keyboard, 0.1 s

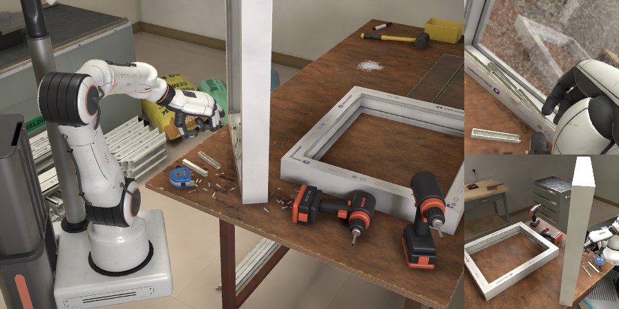R -99 844 1466, 16 98 13, 94 -19 30, 17, tips 24 40 155, 24 94 156, 9 62 106, -14 57 94, -30 56 84. Camera 975, -1 53 85, 100 1 0

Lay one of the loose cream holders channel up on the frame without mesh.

> a1 f9 w6 k3 q2 l1
